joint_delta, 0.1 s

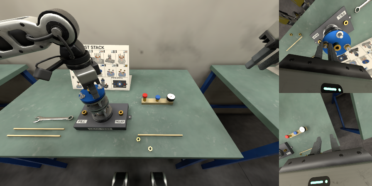R joints 117 77 -87 108 95 -104 -138, 401 -390 1125, 25 -5 -97, -20 -98 0, 29. L joints 99 49 -85 120 -79 97 -159, 366 171 1025, 0 0 -100, 77 63 0, 16. Torso joints 406. Base. Head 0 46. Camera 121 0 1281, 70 0 -72, 0 -100 0

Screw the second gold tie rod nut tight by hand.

L498504502501501497497515 B500500500 E500500
